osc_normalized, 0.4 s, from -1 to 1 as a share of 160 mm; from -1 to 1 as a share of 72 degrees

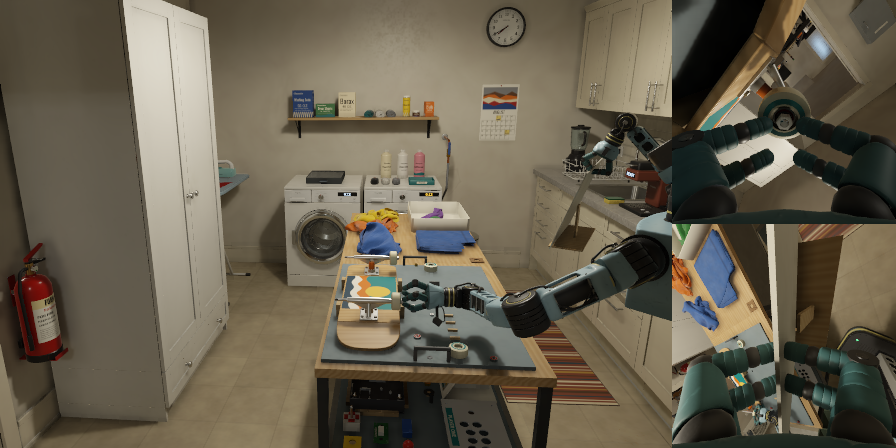R 483 -418 410, 42 13 -90, -86 -27 -44, 0, tips 19 -7 107, 19 5 107, -19 6 107, -19 -7 108. L 616 460 119, 71 71 0, -49 49 72, 19, tips 19 18 109, 19 -18 109, -19 -17 109, -19 17 109. Base. Camera -370 1493 738, 75 -60 -26, -63 -78 -1

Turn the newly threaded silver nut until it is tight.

[0.000, 0.000, 0.000, 0.000, 0.000, 0.000, 1.00, 0.000, 0.000, 0.000, 0.000, 0.000, 0.000, 0.000, 0.000, 0.000, 0.000, 0.000, 0.000, -0.067, 0.063, 0.016, -0.477, -0.486, -0.001, 0.65, 0.000, 0.000, 0.000, 0.000, 0.000, 0.000, 0.000, 0.000, 0.000, 0.000, 0.000, 0.000, 0.000, 0.000, 0.000]
